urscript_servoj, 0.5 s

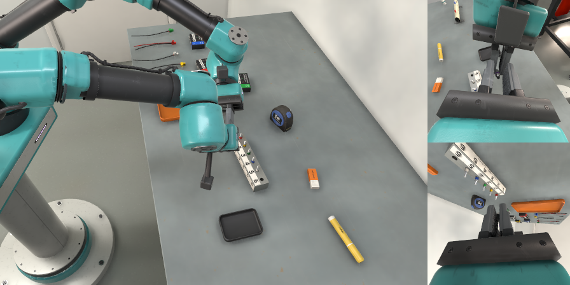R joints -17 50 71 10 44 -86, 767 -10 140, 22 51 -83, -97 0 -26, 8. L joints -6 52 64 55 63 -120, 760 23 167, 10 -93 -36, -97 -1 -25, 20. Camera 779 -514 759, -5 63 -77, 99 12 4
servoj([-0.3024, 0.8734, 1.2365, 0.1789, 0.7657, -1.4959]) # right
rq_move(233) # right
servoj([-0.1131, 0.9117, 1.1105, 0.9600, 1.1000, -2.0985]) # left
rq_move(201) # left

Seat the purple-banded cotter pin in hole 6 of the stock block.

rq_move(254) # right
servoj([-0.1141, 0.9169, 1.1096, 0.9650, 1.0944, -2.1114]) # left
rq_move(250) # left
